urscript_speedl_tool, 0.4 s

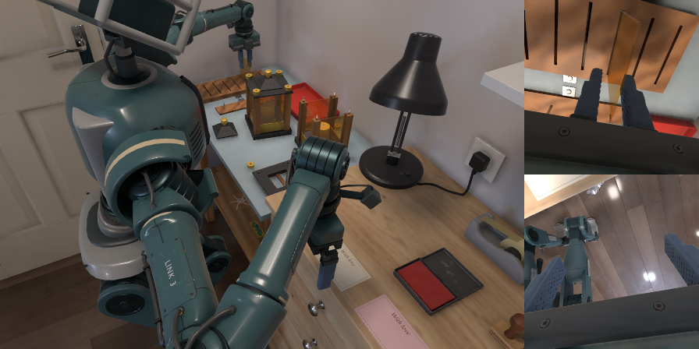R 82 564 425, 0 100 -1, 30 -1 -95, 110. L -65 717 1452, 1 100 2, 90 -2 44, 22. Base. Camera 1597, 0 67 75, 100 0 0

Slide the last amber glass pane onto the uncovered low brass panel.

speedl(in_tool([0.000, 0.000, 0.000, 0.00, 0.00, 0.00]), a=5) # right
rq_move(0) # right
speedl(in_tool([0.000, 0.000, 0.001, 0.00, 0.00, 0.00]), a=5) # left
rq_move(255) # left
set_base([0.000, 0.000, 0.000])
